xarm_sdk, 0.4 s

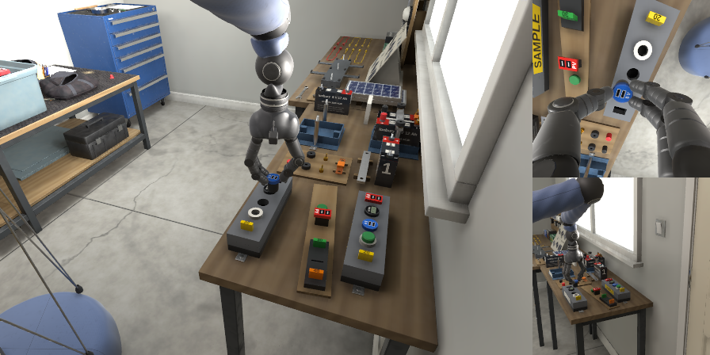R 591 -644 132, 2 0 -100, -56 83 -1, 25, tips 0 -24 176, 15 22 178, -15 24 178. Base. Camera 59 -1063 585, 63 53 -56, 64 -77 0
arm.set_servo_cartesian([591.5, -643.8, 131.7, -179.3, 0.9, -146.0])
arm.set_gripper_position(139)
arm.move_thumb(0.0, -24.3, 176.0)
arm.move_index(15.2, 22.5, 177.6)
arm.move_middle(-15.2, 23.8, 177.8)
base.move(0.0, 0.0, 0.0)

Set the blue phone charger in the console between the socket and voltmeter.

arm.set_servo_cartesian([566.4, -637.0, 115.0, -179.9, 0.2, -148.7])
arm.set_gripper_position(56)
arm.move_thumb(0.0, -11.1, 171.2)
arm.move_index(15.2, 13.3, 174.6)
arm.move_middle(-15.2, 12.0, 174.0)
